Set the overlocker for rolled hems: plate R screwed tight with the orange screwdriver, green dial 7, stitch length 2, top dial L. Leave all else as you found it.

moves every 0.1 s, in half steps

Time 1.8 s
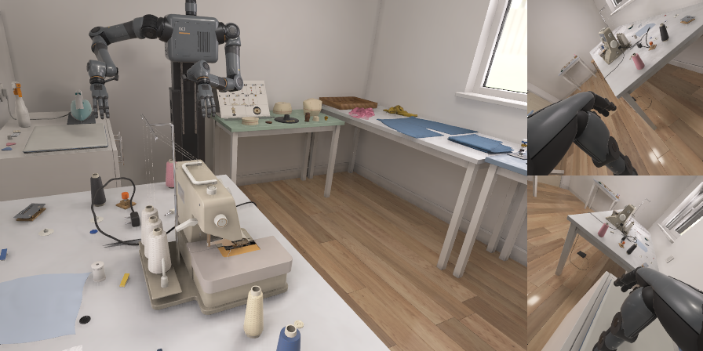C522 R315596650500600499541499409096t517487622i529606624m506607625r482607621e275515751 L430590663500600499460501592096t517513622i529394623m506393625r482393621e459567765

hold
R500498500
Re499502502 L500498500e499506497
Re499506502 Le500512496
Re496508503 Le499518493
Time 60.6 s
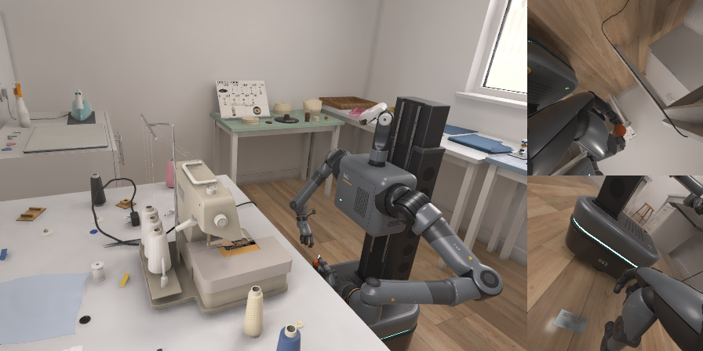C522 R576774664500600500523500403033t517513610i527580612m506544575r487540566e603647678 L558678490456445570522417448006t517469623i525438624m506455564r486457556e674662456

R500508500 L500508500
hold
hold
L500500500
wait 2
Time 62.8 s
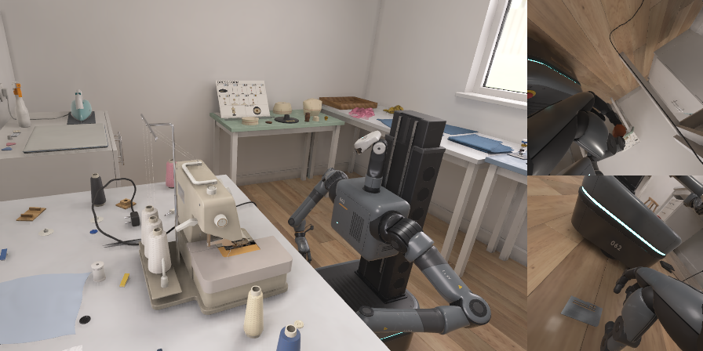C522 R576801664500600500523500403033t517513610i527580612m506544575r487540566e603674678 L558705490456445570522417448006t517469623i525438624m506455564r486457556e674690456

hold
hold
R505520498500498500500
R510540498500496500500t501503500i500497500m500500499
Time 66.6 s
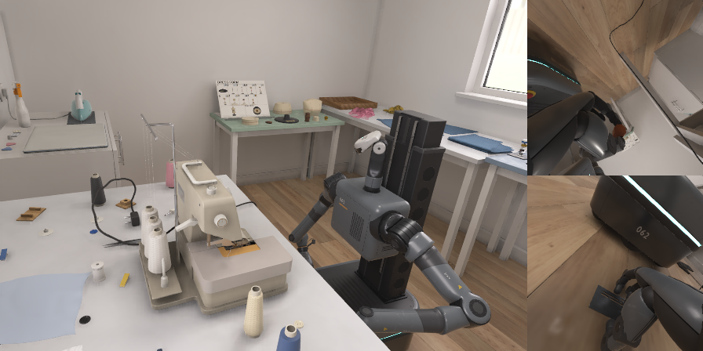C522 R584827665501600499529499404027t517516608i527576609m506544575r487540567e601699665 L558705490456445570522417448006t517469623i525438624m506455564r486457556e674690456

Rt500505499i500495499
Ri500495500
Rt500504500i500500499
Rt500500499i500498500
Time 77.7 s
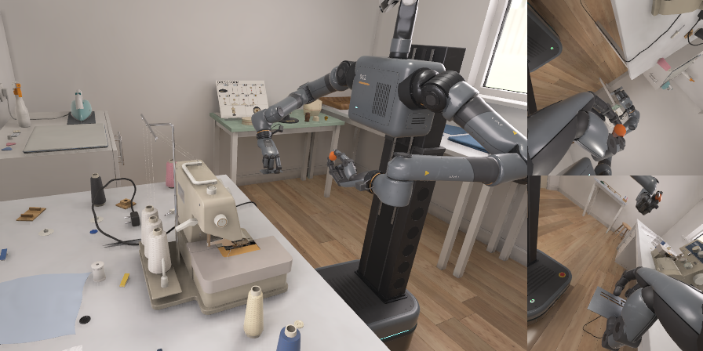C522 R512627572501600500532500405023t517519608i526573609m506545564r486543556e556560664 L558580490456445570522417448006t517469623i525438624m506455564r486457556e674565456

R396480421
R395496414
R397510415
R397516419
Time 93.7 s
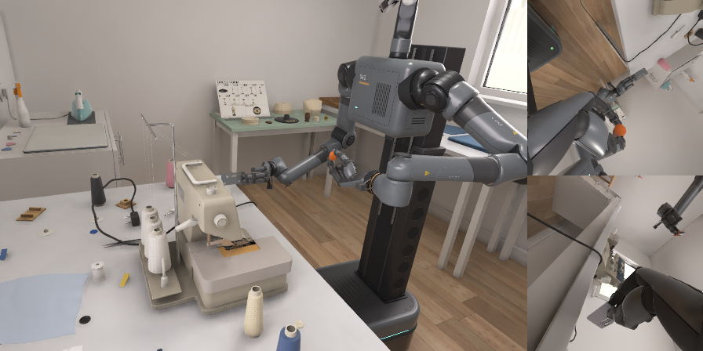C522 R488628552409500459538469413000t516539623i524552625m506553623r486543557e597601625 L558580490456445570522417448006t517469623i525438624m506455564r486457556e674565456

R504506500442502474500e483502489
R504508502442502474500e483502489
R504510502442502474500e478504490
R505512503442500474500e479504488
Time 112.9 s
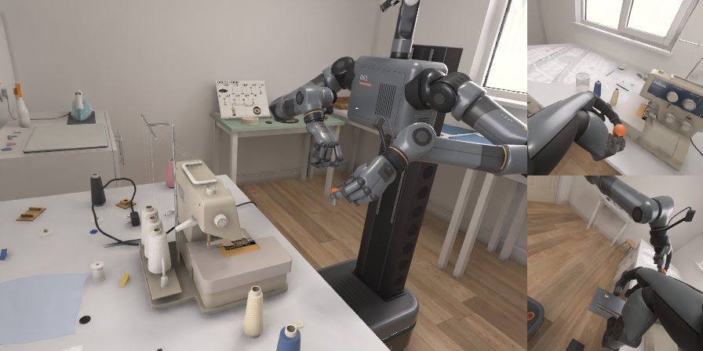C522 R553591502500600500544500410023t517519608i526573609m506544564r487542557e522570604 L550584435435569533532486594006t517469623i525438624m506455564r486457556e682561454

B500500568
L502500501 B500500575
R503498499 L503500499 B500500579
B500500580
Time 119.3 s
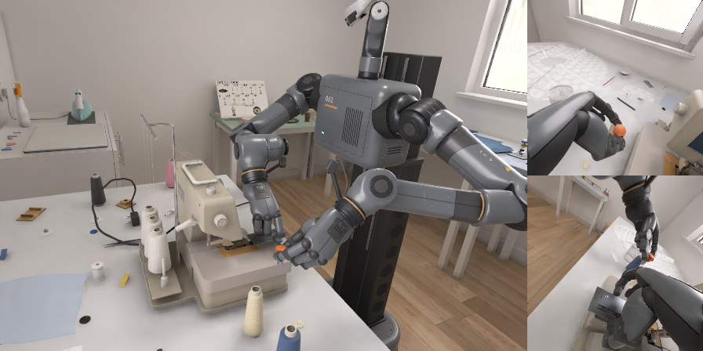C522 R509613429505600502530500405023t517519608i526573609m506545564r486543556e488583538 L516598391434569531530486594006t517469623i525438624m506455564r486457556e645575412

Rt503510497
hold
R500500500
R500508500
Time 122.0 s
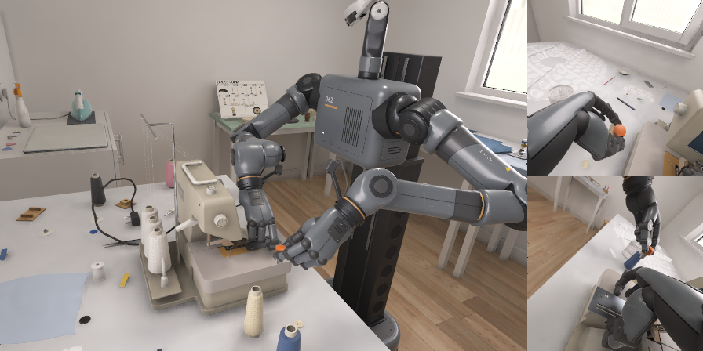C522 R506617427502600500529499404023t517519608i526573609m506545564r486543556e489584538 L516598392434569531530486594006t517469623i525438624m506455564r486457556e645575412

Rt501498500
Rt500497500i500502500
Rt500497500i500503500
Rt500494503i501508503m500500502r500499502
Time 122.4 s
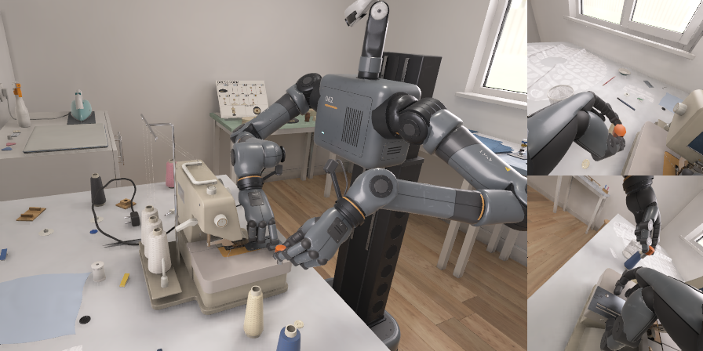C522 R506617427502600500529499404027t518516608i527575609m506545564r486543556e489584538 L516598392434569531530486594006t517469623i525438624m506455564r486457556e645575412

Rt500495504i501510505m500499505r500499505
Ri501510505m500498507r500499505
Rt499499501i500509504m500499507r500499505
Rm500500506r500499505
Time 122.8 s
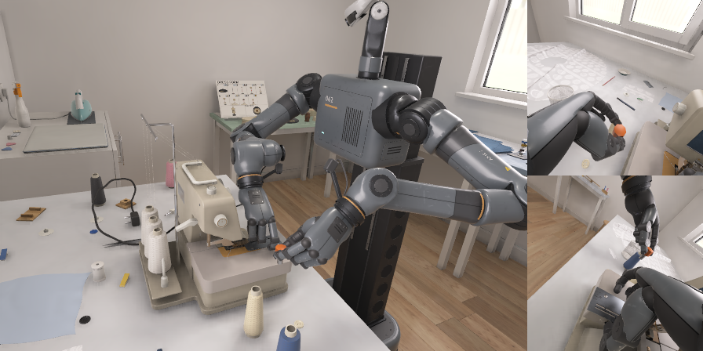C522 R506616427503600499529498404034t518511611i527580613m506543572r487541562e489584538 L516598392434569531530486594006t517469623i525438624m506455564r486457556e645575412

Ri500507503r500499505
R501506498
R502498501
R505490503m500500501
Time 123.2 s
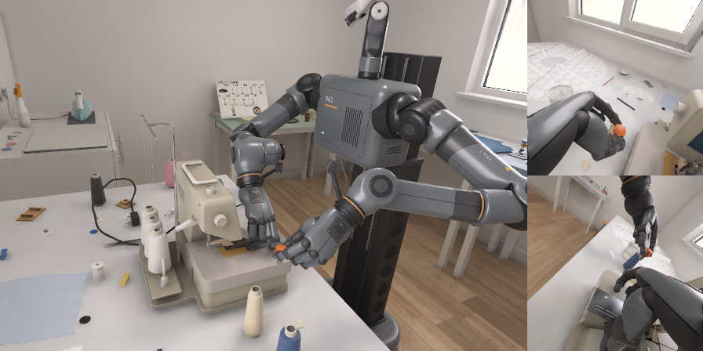C522 R506616428503600499529499404036t517511611i527585615m506544574r487540566e489584538 L516598392434569531530486594006t517469623i525438624m506455564r486457556e645575412

R511482505500508504500
R514476507496520505500i500497499
R523482516490536506500i500495498
R530490521485552508500i500495498
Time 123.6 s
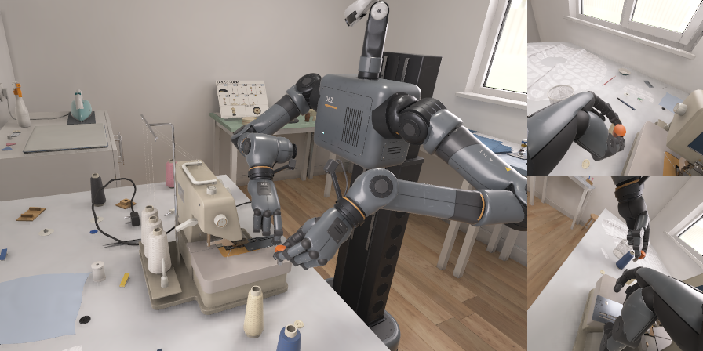C522 R510612430498600494510495401035t517511611i527583614m506543575r487540566e490586541 L516598392434569531530486594006t517469623i525438624m506455564r486457556e645575412

R534494521482560509500
R535494519481562511500
R535496519481562511500
R535500519482562509500
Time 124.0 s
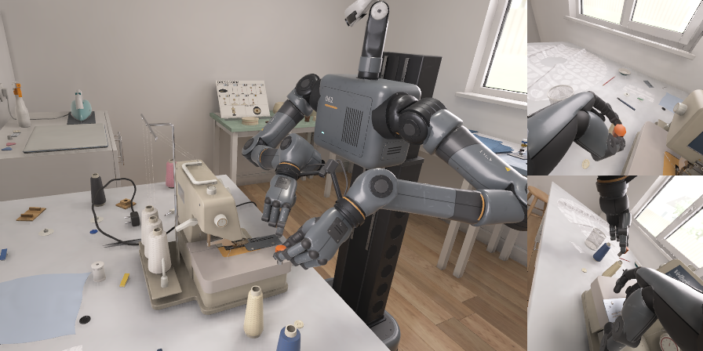C522 R516611434487598484466480408034t517511611i527581613m506543575r487540566e500598545 L516598392434569531530486594006t517469623i525438624m506455564r486457556e645575412

R537508520482562509500
R539516521481562511500
R540518519481562511500
R538518518484560510500e564522464
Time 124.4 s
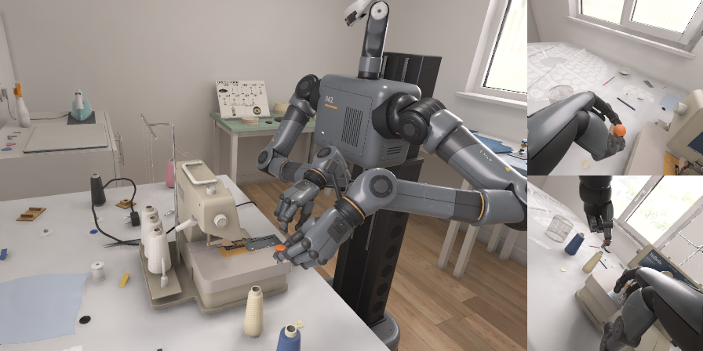C522 R524614438472594479431465437034t517511611i527581613m506543575r487540566e514606541 L516598392434569531530486594006t517469623i525438624m506455564r486457556e645575412

R534516517486556511500e559514462
R529514514487548509500
R518508509493528505500
R507504503499510502500
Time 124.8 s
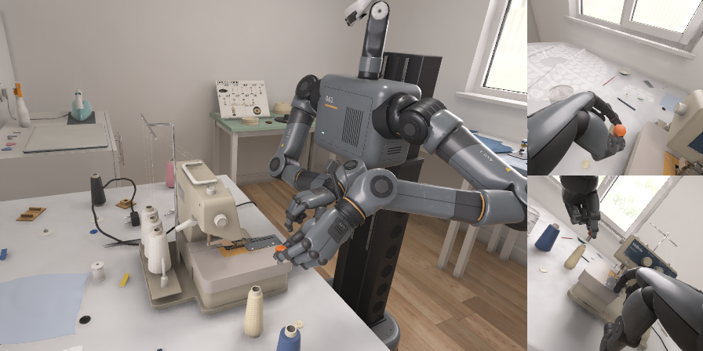C522 R529616440461590481418457461034t517511611i527581613m506543575r487540566e524608535 L516598391434569531530486594006t517469623i525438624m506455564r486457556e645575412

R499502502
hold
hold
hold
Rt504502502i500503501m500500501
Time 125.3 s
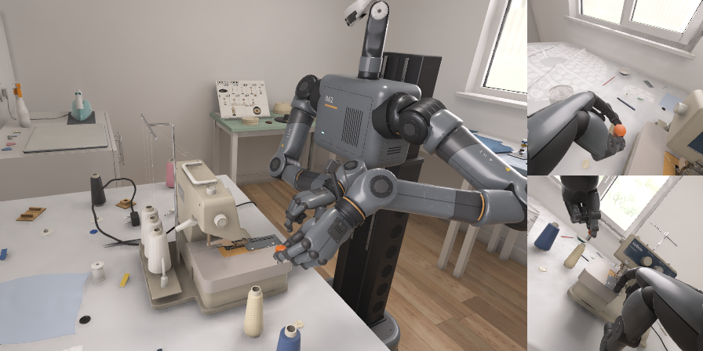C522 R528616441462591482418458461034t517511611i527581613m506543575r487540566e525608534 L516598392434569531530486594006t517469623i525438624m506455564r486457556e645575412

Rt526516504i502518503m500500514r500499507
Rt547539496i504539499m500529544r500509533
Rt548560479i505548489m500581542r497550552
Rt523569464i504538484m500600513r492593530
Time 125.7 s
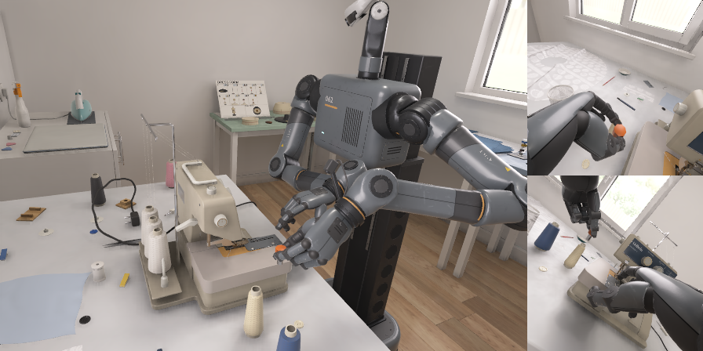C522 R528616441462591482418458461037t572557603i531627610m506595626r486566615e525608534 L516598392434569531530486594006t517469623i525438624m506455564r486457556e645575412

Rt496556466i502519487m500575486r492593495
Ri501509491m500533482
Rt492509495i500503497m500508494r498519484
Rt497497506i499495505m500481511r501495504
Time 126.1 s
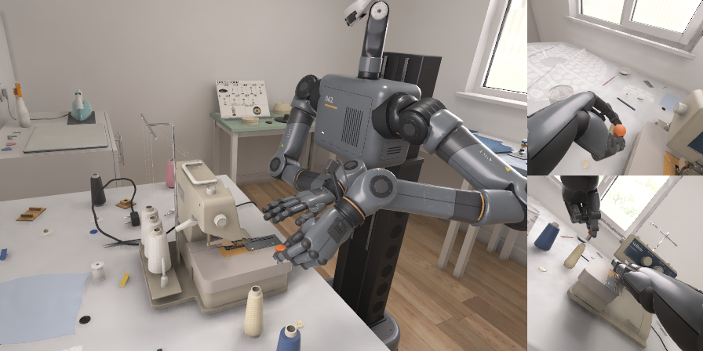C522 R528616441462591482418458461028t564599577i533640599m506647608r478643599e525608534 L516598392434569531530486594006t517469623i525438624m506455564r486457556e645575412

Rt491490513i498484514m500424514r505447522
Rt482485515i498479517m500398477r509404499
Rt475486510i497478514m500422443r507410457
Rt482489506r503450443
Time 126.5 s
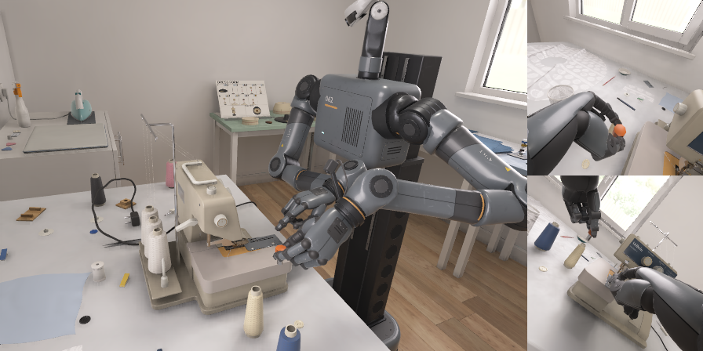C522 R528616441462591482418458461000t542584593i530616618m506540579r487540585e525608534 L516598392434569531530486594006t517469623i525438624m506455564r486457556e645575412

Rt490493502i499491504
Rt497495502m500500493
Rt498497501i500498501r500501494
R498506499
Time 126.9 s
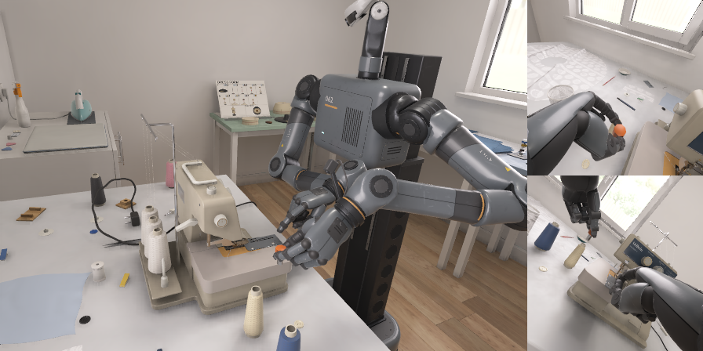C522 R528616441462591482418458461000t536578594i530610620m506540565r487537561e525608534 L516598392434569531530486594006t517469623i525438624m506455564r486457556e645575412

R494518499t499499500
R492524498
R496520500
R500512500
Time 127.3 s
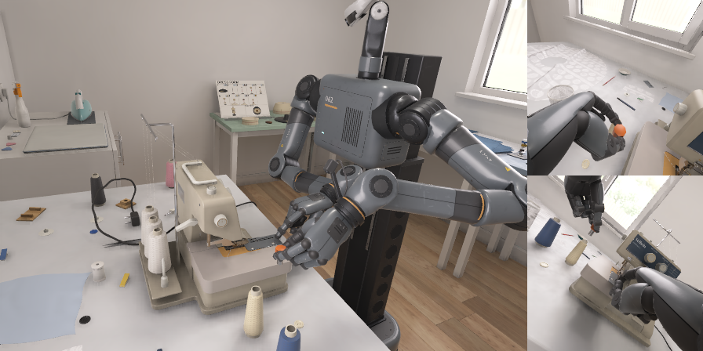C522 R527620440462591482418458461000t535577594i530610620m506540565r487538560e524609536 L516598392434569531530486594006t517469623i525438624m506455564r486457556e645575412

R500506500
hold
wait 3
R500502500
R500504500
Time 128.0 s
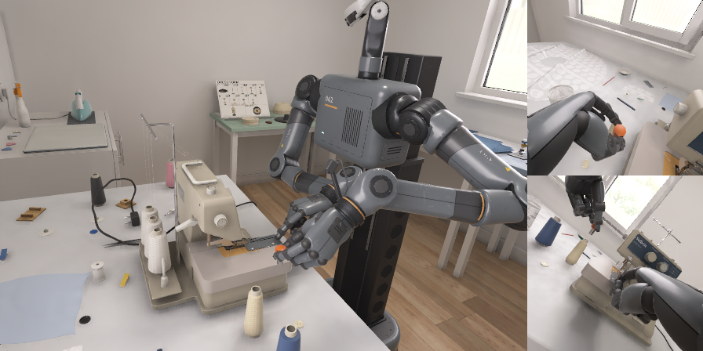C522 R527621440462591482418458461000t535577594i530610620m506540565r487538560e524609536 L516598392434569531530486594006t517469623i525438624m506455564r486457556e645575412

hold
Lt504488497
R500502500
hold
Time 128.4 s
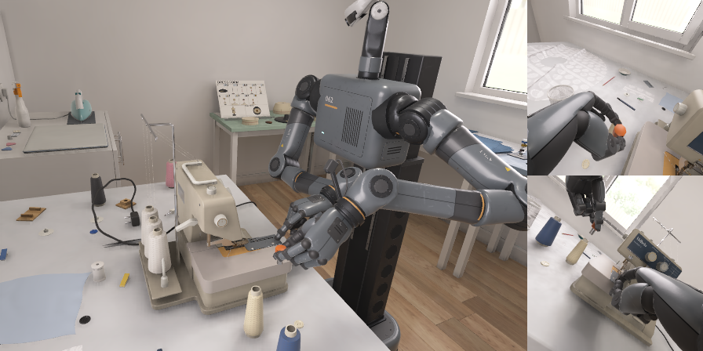C522 R527621440462591482418458461000t535577594i530611620m506540565r487538560e524609536 L516598392434569531530486594007t518469623i525438624m506455564r486457556e645575412

Ri500499501
hold
Ri500498501
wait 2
R499504502i500498501
R499506502i500497501
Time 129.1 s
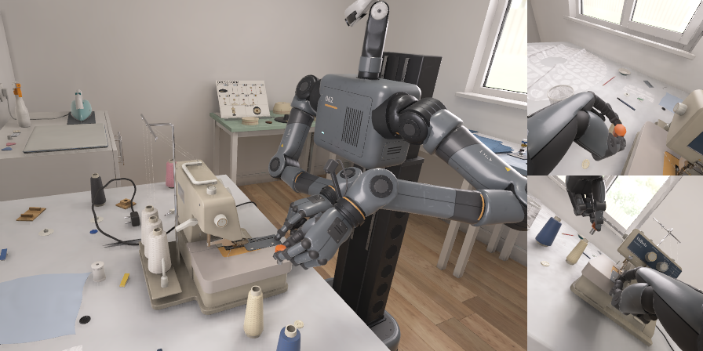C522 R527621440461590482418457461000t535577594i530611620m506540565r487538560e524609536 L516598392434569531530486594007t518469623i525438624m506455564r486457556e645575412

R500506500
Ri500497501
Ri500496501
Ri500495502
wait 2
R491504496i499494502 Lt502487496
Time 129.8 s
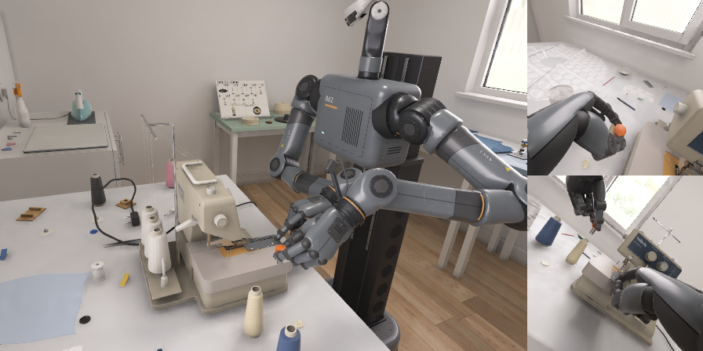C522 R527622440461590481419457461000t535577594i530612620m506540565r487538560e524609536 L516598392434569531530486594007t518469623i525438624m506455564r486457556e645575412

R480506490
R473508487
R469508487
R469508487e484494497
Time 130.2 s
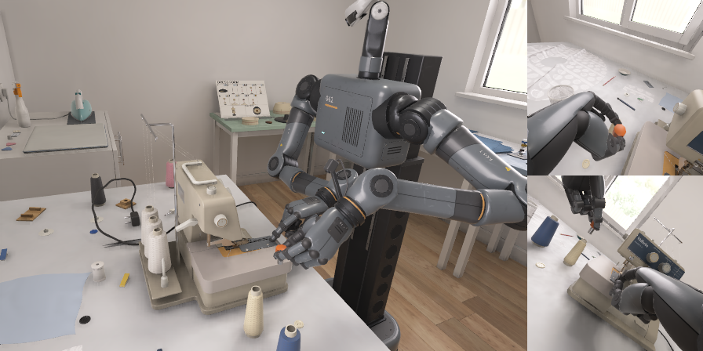C522 R523622438461590481419456461000t535577594i530610620m506540565r487538560e523608536 L516598392434569531530486594006t517469623i525438624m506455564r486457556e645575412

R469508485
R469508487
R469508487
R474508490i500495502
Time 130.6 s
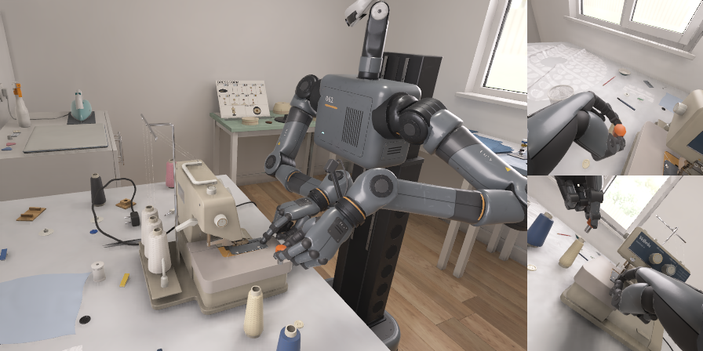C522 R517622435461590481419456461000t535577594i530610620m506540565r487538560e520607535 L516598392434569531530486594006t517469623i525438624m506455564r486457556e645575412

R479508492
R479508492
R479508492
R479510492
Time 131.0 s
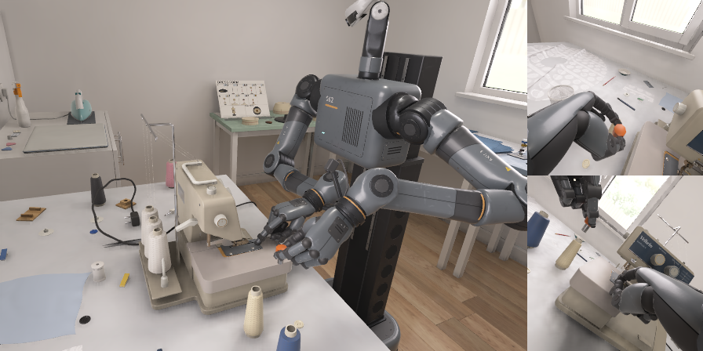C522 R514621434461590481419456461000t535578594i529609621m506540565r487538560e519607535 L516598392434568531530486594006t517469623i525438624m506455564r486457556e645575412

R481510493
hold
Rt500498502i500498501
Rt500498503
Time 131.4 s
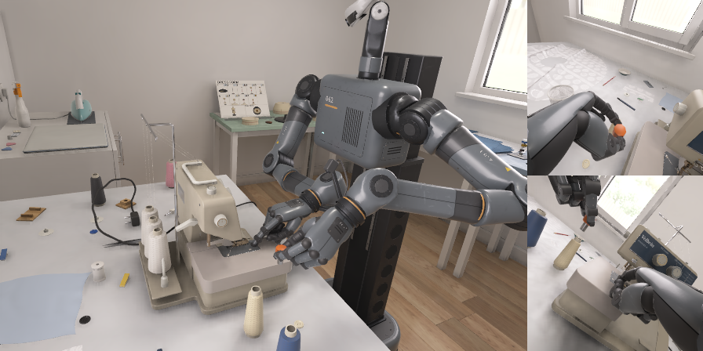C522 R512621433461590481419457461000t535579593i529608621m506540565r487538560e519606534 L516598392434569531530486594006t517469623i525438624m506455564r486457556e645575412

Ri500499501
Rt500497503
R497510496t500497503i500499500
R500510496i500499500
R503510495
R504510495t501496504i500499500
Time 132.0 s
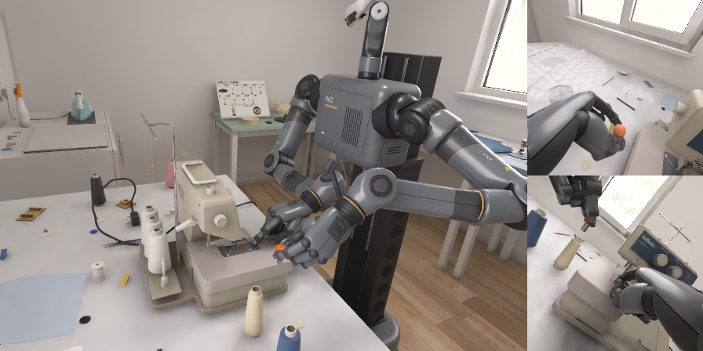C522 R513622432461590481418457462000t535579593i529609621m506540565r487538560e519606534 L516598392434569531530486594006t517469623i525438624m506455564r486457556e645575412

R505510498
R505508503t501495505
R502508505
R499508506t500494506
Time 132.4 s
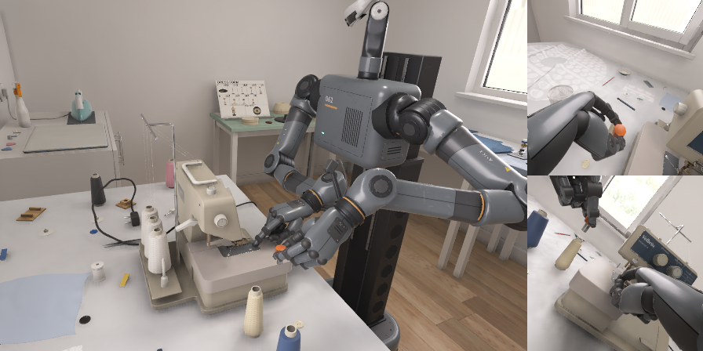C522 R513622432462590481418457461000t536579592i530610620m506540565r487538560e520606534 L516598392434569531530486594006t517469623i525438624m506455564r486457556e645575412

R496508509t500494506
R495508511
R494510508t500494506
R493510505t500494507i500499500
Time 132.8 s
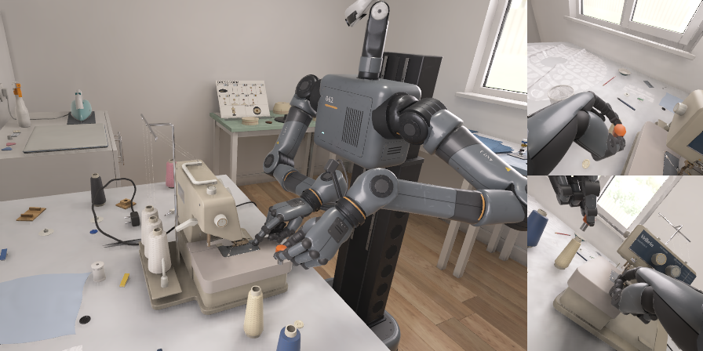C522 R513621433462590481419457461000t536578593i529609621m506540565r487538560e519607535 L516598392434569531530486594006t517469623i525438624m506455564r486457556e645575412

R490510502
hold
R492512498t499494506
R494512495i500501500
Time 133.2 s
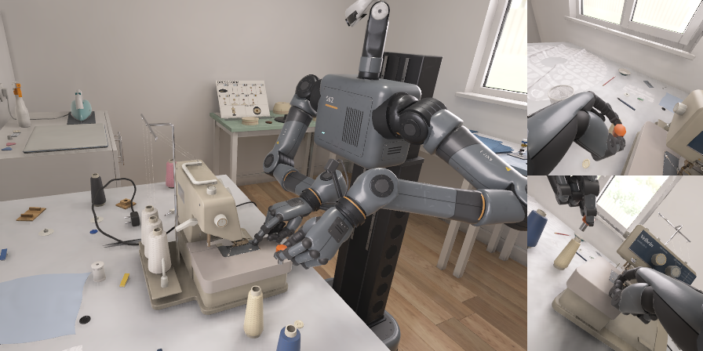C522 R513621433462590481419457461000t535577595i529609621m506540565r487538560e519607535 L516598392434569531530486594006t517469623i525438624m506455564r486457556e645575412

R495512493
R497512492i500501500
R499514493
R501514494t501495504
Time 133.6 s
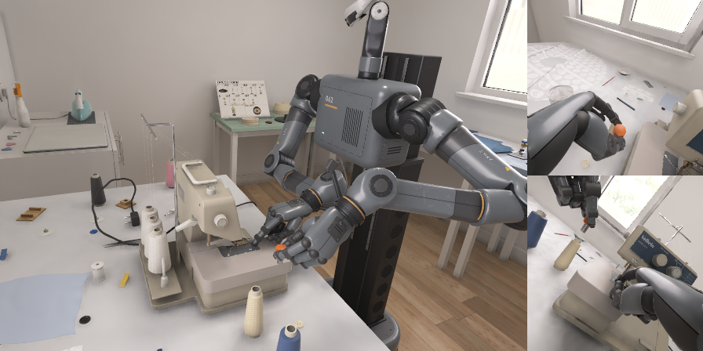C522 R513621432462590481418457461000t534577595i530610621m506540565r487538560e520606534 L516598392434569531530486594006t517469623i525438624m506455564r486457556e645575412

R504512497
R504512500
R504512502e495498502
R503510504t501494506 L501500498
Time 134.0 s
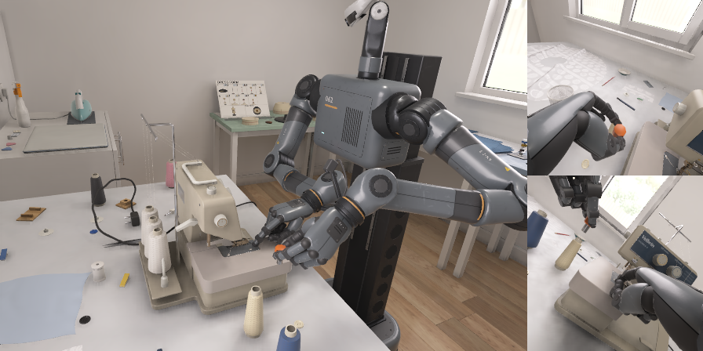C522 R513621432462590481418457461000t535578593i530610620m506540565r487538560e519606534 L516598392434569531530486594006t517469623i525438624m506455564r486457556e645575412

R497510505
R494510508
R493510510t501493507
R493510510
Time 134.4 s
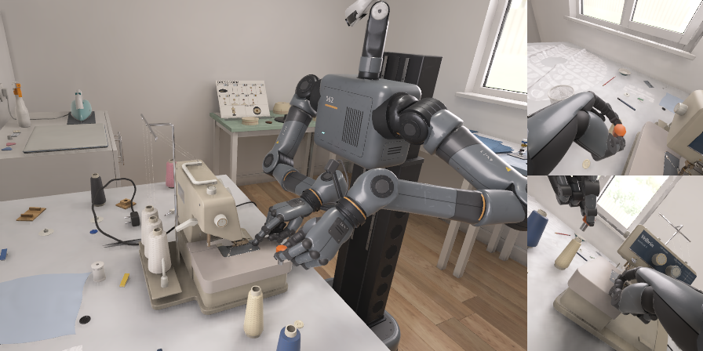C522 R513621433462590481418457461000t536578593i530610620m506540565r487538560e519606535 L516598391434568531530486594006t517469623i525438624m506455564r486457556e645575413

Rt500493507
hold
Rt499493507
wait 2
R512490517
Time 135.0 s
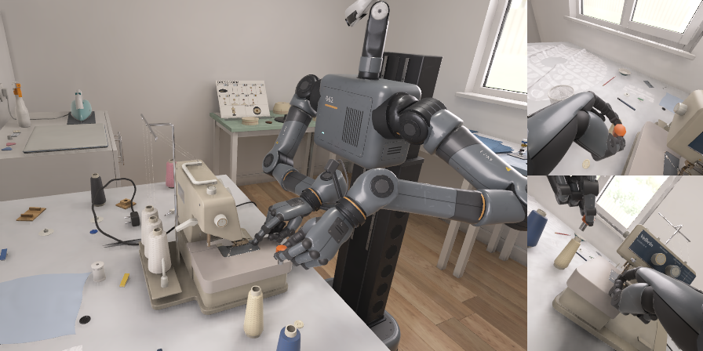C522 R513621434462591481418457461000t536577595i530610621m506540565r487538560e519606535 L516598391434569531530486594006t517469623i525438624m506455564r486457556e645575412

R529468532503498499500t499494507
R539454548507484499500t499498503
R535454557516468499500t500504496
R510466549523454498500t500505495e452490548
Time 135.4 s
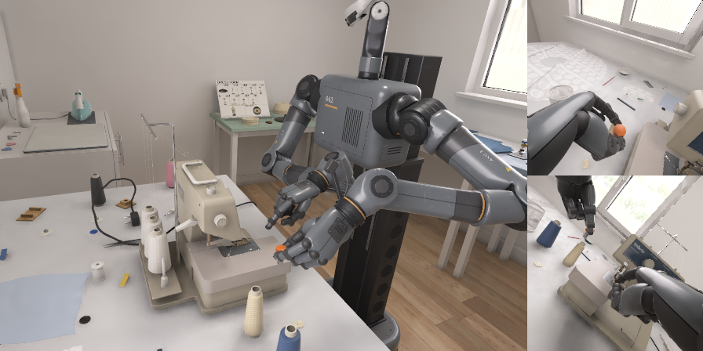C522 R520613444466592483425462445000t535574598i530610621m506540565r487538560e517608541 L516598392434568531530486594006t517469623i525438624m506455564r486457556e645575412

R483476534528446498500t500504495e436478549
R466482524530442499500e434470548
R462482519528442498500t500501499e438466546 L496502498500498500500
R462478519528444498500 L489510490500484500500
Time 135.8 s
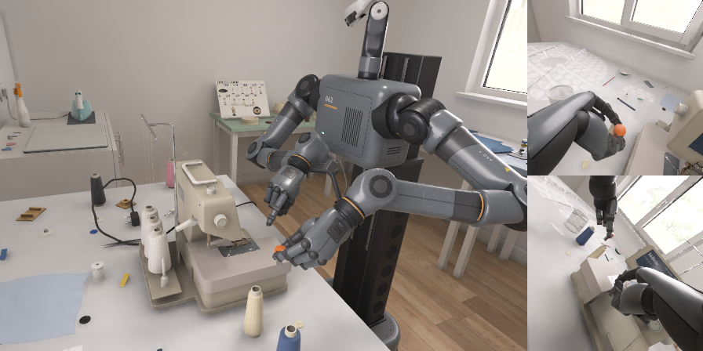C522 R514609450472596490456478413000t535577595i530610621m506540565r487538560e503602551 L516598391434569530528486595006t517469623i525438624m506455564r486457556e645575412

R459476520530444499500 L477518482500466500500
R456476521531444500500 L469522491501450498500
R454474522530444501500 L466524510499438497500
R454470522529444501500 L472518540498432499500
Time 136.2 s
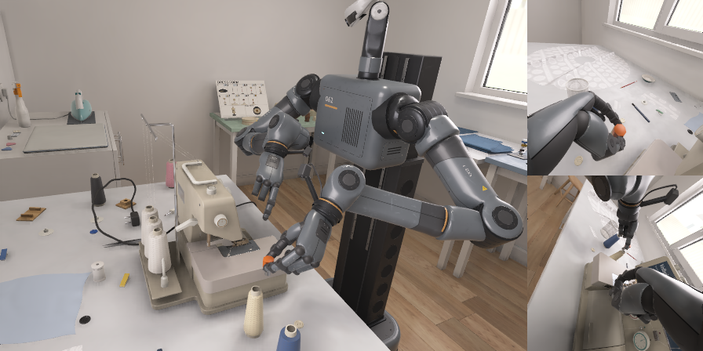C522 R504603454473596500496499400000t535577595i530610621m506540565r487538560e491592557 L509603390428569503490485598006t517469623i525438624m506455564r486457556e632588413

R452466526530444501500 L479510570497432501500
R448460528532444502500 L487504600500434500500e373570537
R446454529531446504500 L488502616500440500500
R440444533533446505500 L478512600498458499500e387554568
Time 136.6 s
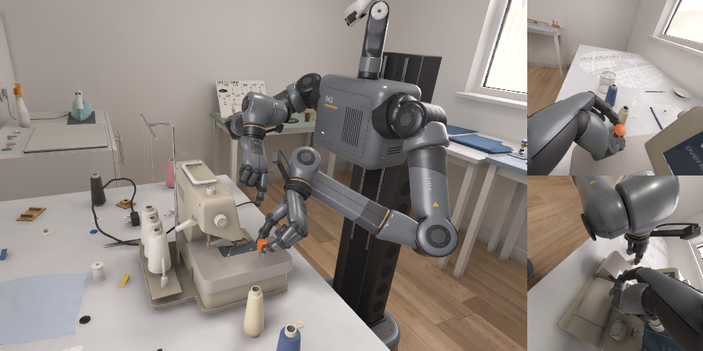C522 R493594461468594511535522409000t535577595i530610621m506540565r487538560e482578558 L506604409433568470448485584006t517469623i525438624m506455564r486457556e606603421

R436434536535448506500 L465522568498480499500e423544572
R431420538536456508500 L475518534501492498500e460526550
R430414539533466509500e467394491 L492506512
R430406539531478509500e468360507
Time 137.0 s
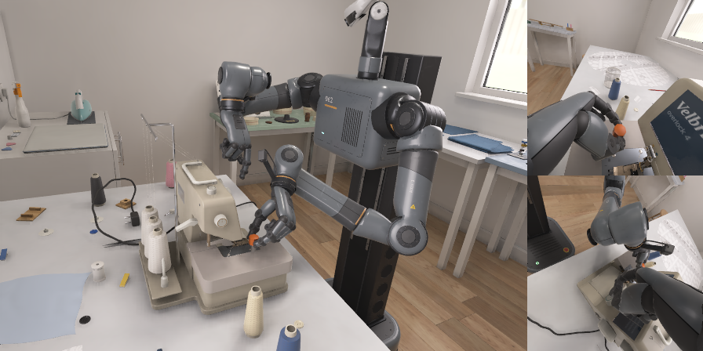C522 R478576469457587522558545432000t535577595i530610621m506540565r487538560e474560555 L502607416436569466443486581006t517469623i525438624m506455564r486457556e595609431

R433404537525492508500e480352510 L502500501502502501500
R445414531518504504500e495384511 L500500500
R458432522512512503500e502418505
R477464511e503456504
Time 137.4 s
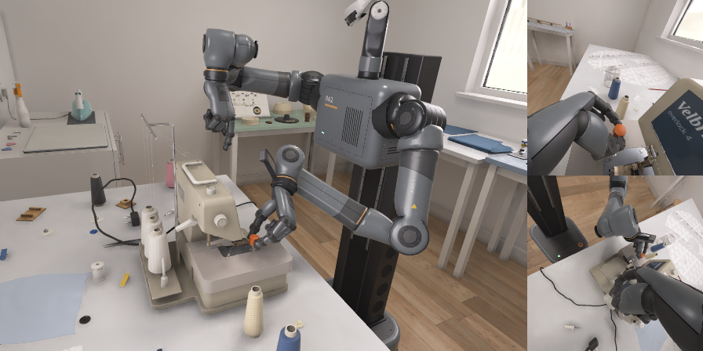C522 R467559476455583533554555436000t535577595i530610621m506540565r487538560e472534557 L502607416435569467443485581006t517469623i525438624m506455564r486457556e596609431

Re503476504 Le500508513
hold
Le500508518
L500500500
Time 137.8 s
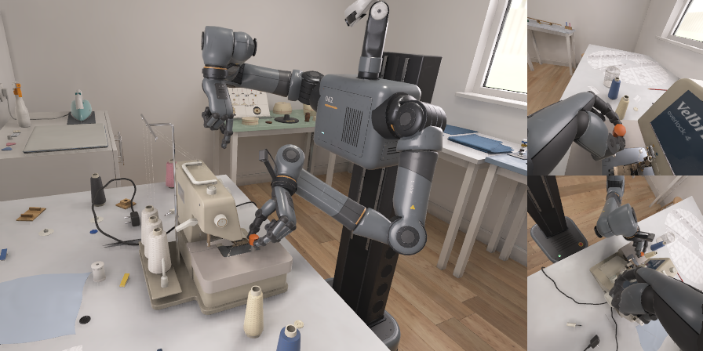C522 R467559476455583534554555436000t535577595i530610621m506540565r487538560e472531557 L502607416435569467443485581006t517469623i525438624m506455564r486457556e596610434

R500500500
hold
hold
L499502506500510500500e513506511
L498502513500522500500e525510521
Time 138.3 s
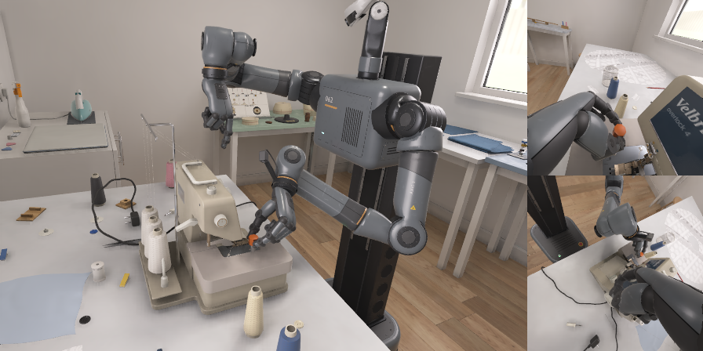C522 R466559476455583534554555436000t535577595i530610621m506540565r487538560e472531557 L502608416435569469446485583006t517469623i525438624m506455564r486457556e597611435

L498502514500526500500e533512525
L496506513500526500500e532508522
L496508513499526502500e533502509
L497510512499524502500
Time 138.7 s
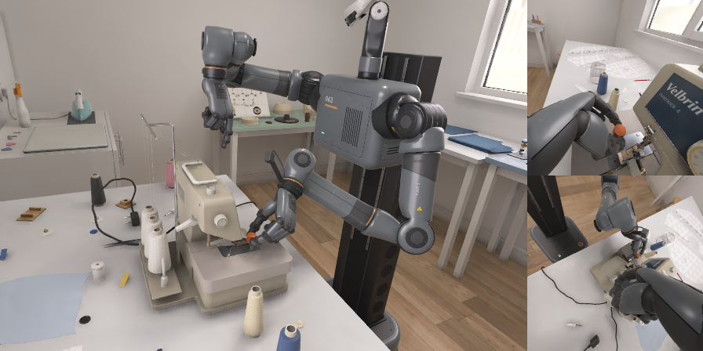C522 R467559476455583534554555436000t535577595i530610621m506540565r487538560e472531557 L501609420429569483465486592006t517469623i525438624m506455564r486457556e604613439

L498512508500516500500
L498514504
hold
hold
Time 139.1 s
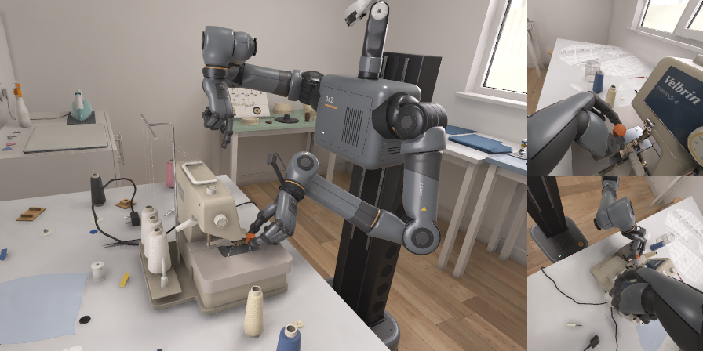C522 R467559476455583534554555436000t535577595i530610621m506540565r487538560e472531557 L500610421428568487469486594006t518469623i525437624m506455564r486457556e607612439

Lt501489497i499511497
hold
hold
hold
